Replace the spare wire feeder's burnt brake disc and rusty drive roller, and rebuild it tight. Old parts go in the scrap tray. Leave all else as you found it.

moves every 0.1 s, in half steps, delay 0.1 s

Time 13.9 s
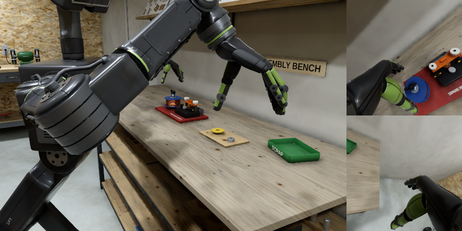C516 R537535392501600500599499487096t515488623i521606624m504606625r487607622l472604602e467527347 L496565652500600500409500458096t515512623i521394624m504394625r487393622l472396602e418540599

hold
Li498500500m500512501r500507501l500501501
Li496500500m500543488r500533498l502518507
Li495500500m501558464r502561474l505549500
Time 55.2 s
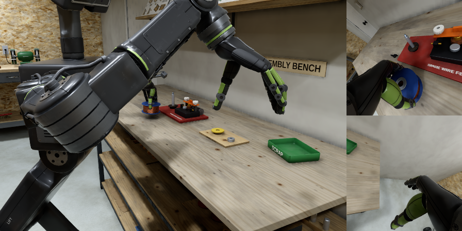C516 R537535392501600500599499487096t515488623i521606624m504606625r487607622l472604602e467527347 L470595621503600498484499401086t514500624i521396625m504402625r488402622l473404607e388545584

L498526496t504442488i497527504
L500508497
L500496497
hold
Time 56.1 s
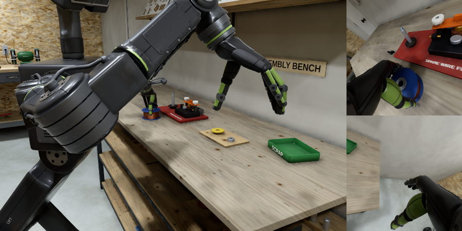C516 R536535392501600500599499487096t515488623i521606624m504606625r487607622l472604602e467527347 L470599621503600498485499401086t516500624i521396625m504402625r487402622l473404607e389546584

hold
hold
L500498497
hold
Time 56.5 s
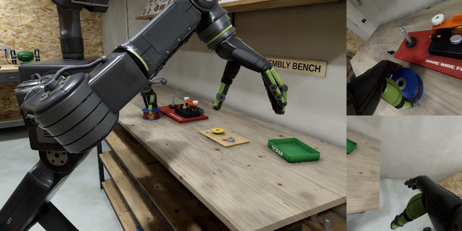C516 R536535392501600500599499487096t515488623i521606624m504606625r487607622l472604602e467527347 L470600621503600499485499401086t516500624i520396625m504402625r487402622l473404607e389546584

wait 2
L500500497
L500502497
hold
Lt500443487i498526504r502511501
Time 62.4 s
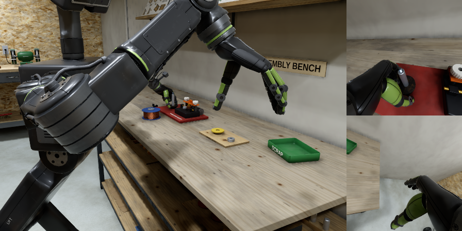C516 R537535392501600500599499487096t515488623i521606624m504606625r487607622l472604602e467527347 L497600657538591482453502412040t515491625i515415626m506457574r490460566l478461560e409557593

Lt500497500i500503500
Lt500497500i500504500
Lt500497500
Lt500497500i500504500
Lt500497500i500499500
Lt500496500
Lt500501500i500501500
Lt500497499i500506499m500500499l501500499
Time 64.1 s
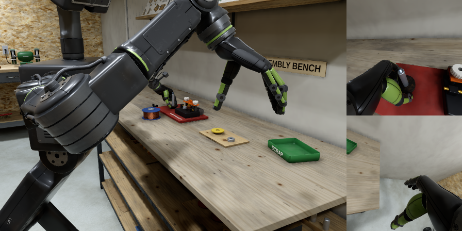C516 R537535392501600500599499487096t515488623i521606624m504606625r487607622l472604602e467527347 L497600657538591482453502412031t515484625i515420626m506456566r491460558l479460553e409557593

hold
hold
L498464499m500499498r499499499l500499499
L498430499
L500404497
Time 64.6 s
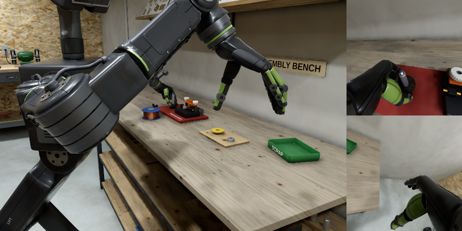C516 R537535392501600500599499487096t515488623i521606624m504606625r487607622l472604602e467527347 L497593657538591482453502412032t515484625i515420626m506455563r490459557l478459551e408555594

L500392497t500489498r500498499l500499500
L501386496
L505392491e518476510
L522408469
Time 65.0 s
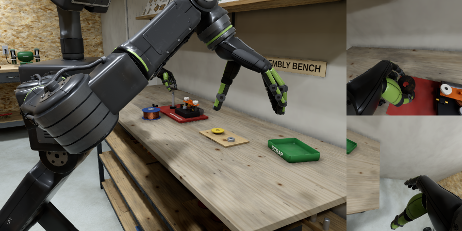C516 R536535392501600500599499487096t515488623i521606624m504606625r487607622l472604602e467527347 L497573656538591482453502412032t515485624i515420626m506455563r490457556l478458551e409550595

L540432442
L556468421
L561496412
L563514409
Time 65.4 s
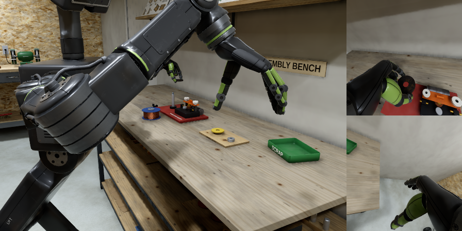C516 R537536392501600500599499487096t515488623i521606624m504606625r487607622l472604602e467527347 L508562641538591482453502412032t515485624i515420626m506455563r490457556l478458551e412546597

L563518409e519500506
L563518409
L563518409
L565518408
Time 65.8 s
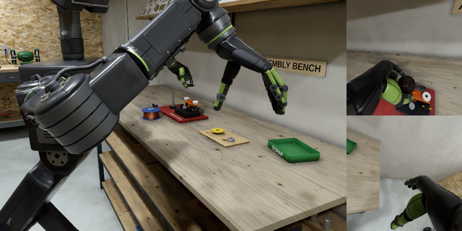C516 R537536392501600500599499487096t515488623i521606624m504606625r487607622l472604602e467527347 L522567622538591482453502412032t515485624i515420626m506455563r490457556l478458551e418544598

L563518409
L562518408
L560518409500502500500
L562518411
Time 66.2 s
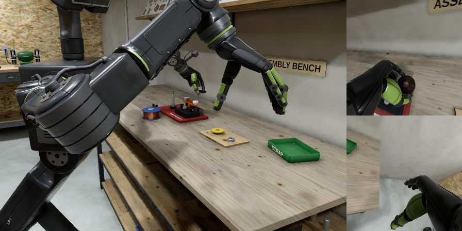C516 R537536392501600500599499487096t515488623i521606624m504606625r487607622l472604602e467527347 L536571602538591482452502412032t515485624i515420626m506455563r490457556l478458551e430541601

L562518411
L562518408
L562516408
L562516411t502488499
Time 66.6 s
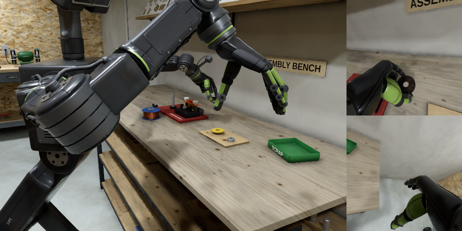C516 R537536392501600500599499487096t515488623i521606624m504606625r487607622l472604602e467527347 L550576583538591482452502412032t515485624i515420626m506455563r490457556l478458551e448538600

L561518412
L560518409e597488468
L560518409501500498500e598488461
L562514411e596490454
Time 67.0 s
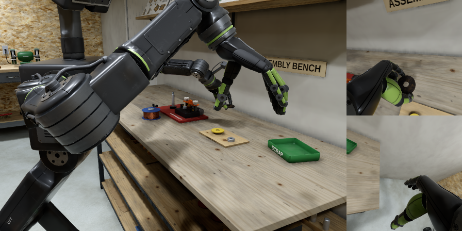C516 R537535392501600500599499487096t515488623i521606624m504606625r487607622l472604602e466527347 L563580563538591482452502412032t516485624i515420626m506455563r490457556l478458551e470536594

L559518411e594498447
L560516409e588496442
L560518409
L562516411
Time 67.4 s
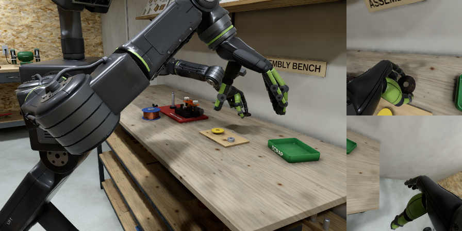C516 R537536391501600500599499487096t515488623i521606624m504606625r487607622l472604602e467527347 L577585544538591482452502412032t516485624i515420626m506455563r490457556l478458551e489535581

L561518412
L559518411
L560516409
L562516411e559508402
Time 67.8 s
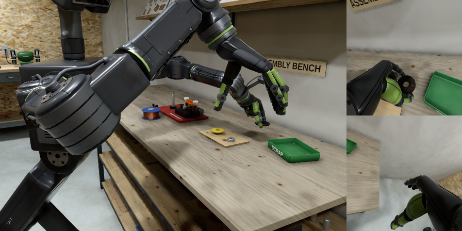C516 R537536391501600500599499487096t515488623i521606624m504606625r487607622l472604602e467527347 L591590524538591482452502412032t516485624i515420626m506455563r490457556l478458551e504538563

L561518412
L558516415
L553516421
L543514439
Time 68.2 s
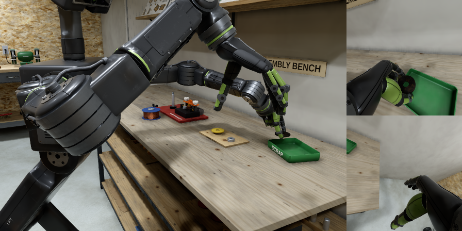C516 R537536391501600500599499487096t515488623i521606624m504606625r487607622l472604602e466527347 L604594506538591482452502412032t516485624i515420626m506455563r490457556l478458551e514541541

L528516458
L513508482
hold
hold
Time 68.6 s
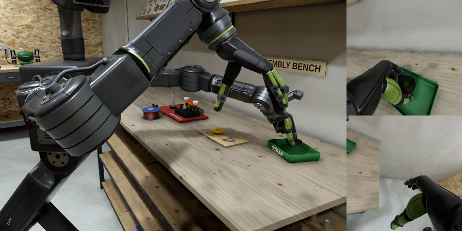C516 R537536391501600500599499487096t515488623i521606624m504606625r487607622l472604602e466527347 L608596500538591482452502412032t516485624i515420626m506455563r490457556l478458551e515543531

hold
hold
hold
L497498503t500488498
L498498506
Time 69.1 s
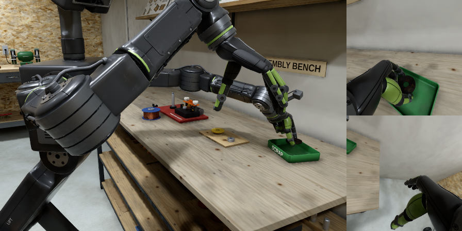C516 R537536391501600500599499487096t515488623i521606624m504606625r487607622l472604602e466527347 L608596500538591482452503412032t516485624i515420626m506455563r490457556l478458551e515543532

hold
hold
hold
L494520500
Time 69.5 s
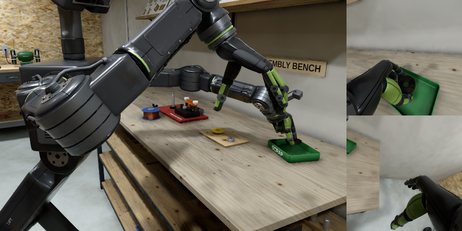C516 R537536391501600500599499487096t515488623i521606624m504606625r487607622l472604602e466527347 L608596500538591482452503412032t515485624i515420626m506455563r490457556l478458551e515544532

L490542499
L492546501
L496536502e498514490
L497518503
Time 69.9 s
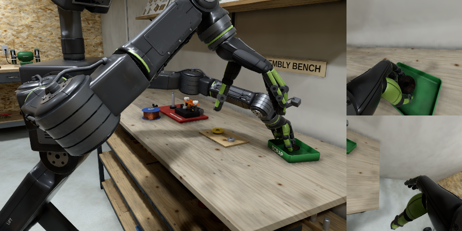C516 R537536391501600500599499487096t515488623i521606624m504606625r487607622l472604602e466527347 L607605500538591482452502412032t515485624i515420626m506455563r490457556l478458551e515548531

L496506502500502500500
hold
L499506502
hold
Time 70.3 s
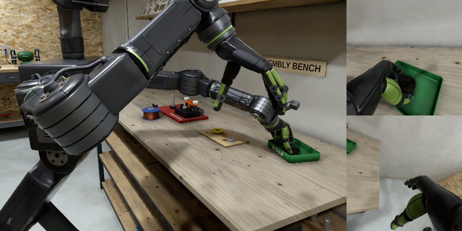C516 R537536391501600500599499487096t515488623i521606624m504606625r487607622l472604602e466527347 L607605500538591481451502413032t516485624i515420626m506455563r490457556l478458551e515547532

Lt499492499i501509499
L497504500t500497500i500503500
L497502500t500501500i500499500
Lt500503500i500497500
L497496500t500506500i500496500
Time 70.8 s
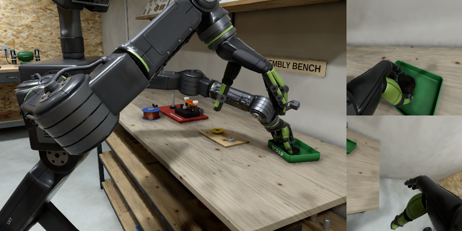C516 R537536391501600500599499487096t515488623i521606624m504606625r487607622l472604602e466527347 L607605500538591481452502413034t517485624i515418626m506455563r490457556l478458551e515547532

L497472500t499519500i500485499m500501505r500502503l501502502
L493446505t499519500i500487500m500502507r500503504l500501503
L471442528500508500500t499510500i500493500m500501507r500500505l500502505
L443456551500518500500m500500506r500501503
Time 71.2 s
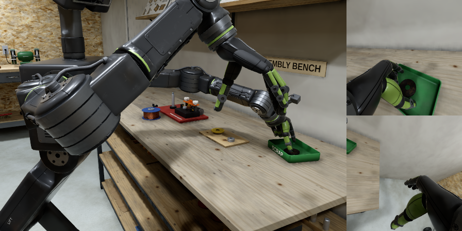C516 R537536391501600500599499487096t515488623i521606624m504606625r487607622l472604602e466527347 L605597502537591481449503414058t516504624i515404626m506457569r490459560l478460554e514543538

L427474569500524500500t500498500m500499504r500500502l500500502e461474630
Re503500503 L420488574499526502500r500500502l501500502
L418496572499526502500t500499500m500500501r500500502
L421492569500526500500m500500501r500500502
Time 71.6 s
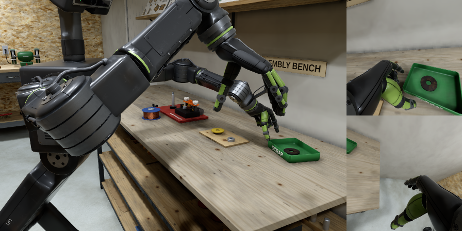C516 R537535391501600500599499487096t515488623i521606624m504606625r487607622l472604602e466527347 L589593516534590474435503424056t515502624i515405626m506456573r490459563l479460558e503538565

L417500571500526503500r500500502l500500502
L418494569499528502500r500500502
L418492569499528502500
L420494571500526500500r500501501
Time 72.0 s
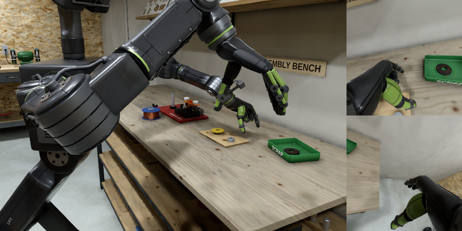C516 R537536391501600500599499487096t515488623i521606624m504606625r487607622l472604602e466527347 L571593531528591468421502439056t515502624i515405626m506456574r490459565l478461559e484538585

L421494569500526500500
L420494568499526502500
L421494566499526502500
L429496560500524500500
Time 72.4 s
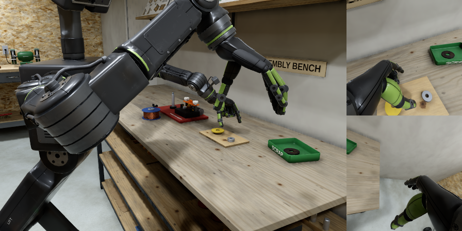C516 R537536391501600500599499487096t515488623i521606624m504606625r487607622l472604602e466527347 L554592546521591463411503455056t515502624i515405626m506456574r490460566l478460560e460539598

L449508543500518500500
L472518523500510500500
L488514508
hold
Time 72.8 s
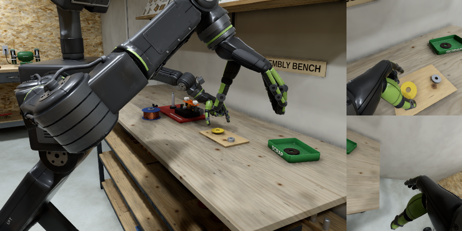C516 R537536392501600500599499487096t515488623i521606624m504606625r487607622l472604602e466527347 L547594552518591462407503463056t515502624i515405626m506456574r490460566l478460560e449539600

hold
hold
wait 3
L497496497
hold
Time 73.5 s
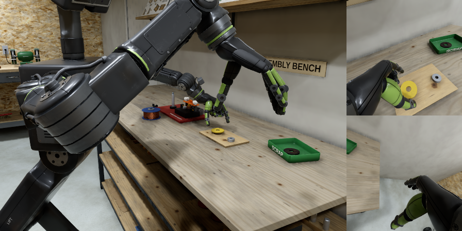C516 R537536391501600500599499487096t515488623i521606624m504606625r487607622l472604602e466527347 L547594552518591462407503463056t515502624i515405626m506456574r490460566l478460560e449539600

hold
L498498499
hold
L498506499t500494500i500504500
L497520497
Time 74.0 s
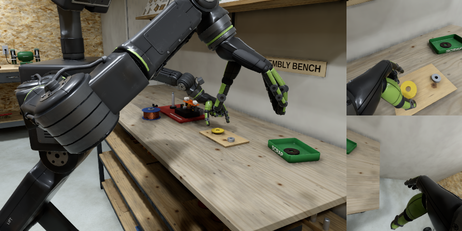C516 R537536391501600500599499487096t515488623i521606624m504606625r487607622l472604602e466527347 L547594552518591462407503463056t515501624i515405626m506456574r490460566l478460560e449539600

L495530496t500494500
L496530499t500496500i500503499
L497524500i500503499
L497514500t500499500i500499500
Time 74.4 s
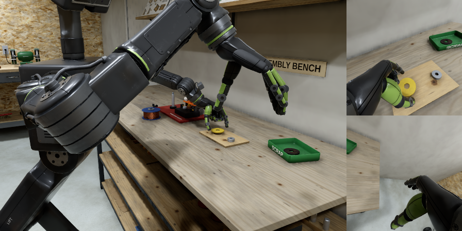C516 R537536391501600500599499487096t515488623i521606624m504606625r487607622l472604602e466527347 L546601552518591462407503463046t515494624i515411625m506456574r490460566l478460560e451539600

L498506499t500494500i500505500m500500499r500500499
Lt500499500i500503500m500500501r500499500
Lm500500501
Lr500500501
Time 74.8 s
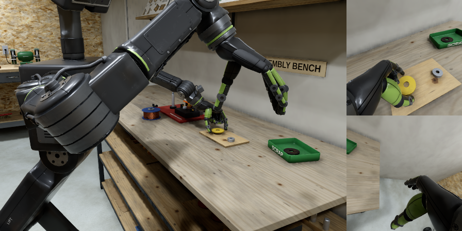C516 R537536391501600500599499487096t515488623i521606624m504606625r487607622l472604602e466527347 L546602552518591462407503463042t515492624i515414625m506456575r490459566l478460560e451539600

hold
Lt500495500i500506500
L497498497499500502500
Li500506500
Lt500496500i500505500
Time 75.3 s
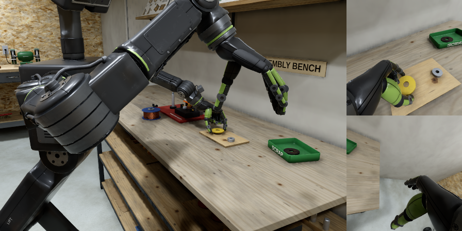C516 R537536391501600500599499487096t515488623i521606624m504606625r487607622l472604602e466527347 L546603551517590461407502463036t515488624i515419625m506456575r490460566l478460560e451539600

Li500501500
Li500504500m500500499r500500499
Lt500491499i500510499m500500497r500500497l501500498
Lt501486498i501515498
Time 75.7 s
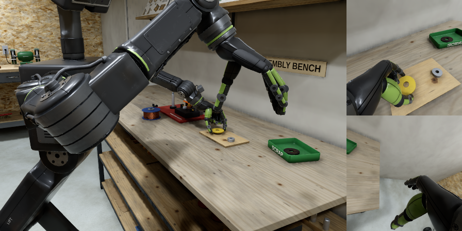C516 R537536391501600500599499487096t515488623i521606624m504606625r487607622l472604602e466527347 L546603551517590461407502463034t515487624i515421625m506456574r490460565l479460559e451539600

Lm500500497r500500497l501500497
Lt501485498i502516498m500500497r500500497
Lm500500497r500500497l500500498
L497480500m500500497r500500497l500500498
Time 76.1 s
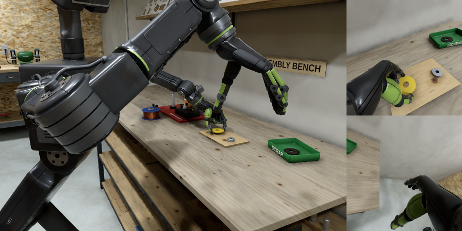C516 R537536391501600500599499487096t515488623i521606624m504606625r487607622l472604602e466527347 L546603551517590461407502463032t515486624i515422625m506456570r490460562l479460556e451539600

L496450505m500500497r500500497l500500498
L487430524500496500500
L474424549500490500500m500500497r500499497l500499498
L462436571500486500500e428504504
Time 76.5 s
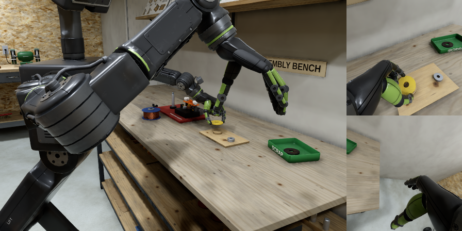C516 R537536391501600500599499487096t515488623i521606624m504606625r487607622l472604602e466527347 L544590557519591462409502459033t516486624i515422625m506456566r491460558l479460553e444538601

L456456587500484500500m500500497l500499498e423512500
L453472594500484500500m500499498r499499499
L453478597500482500500
L453482597500480500500
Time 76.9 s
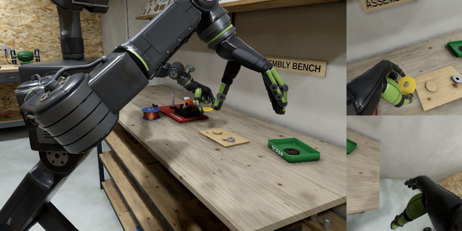C516 R537536392501600500599499487096t515488623i521606624m504606625r487607622l472604602e467527347 L534583577524591465415502448033t516486624i515422625m506455563r490459557l478459552e427540600

L453480597500480500500r500498499l500499499e438510489
L451480595502482501500
L451480595502482501500
L453480597500482500500
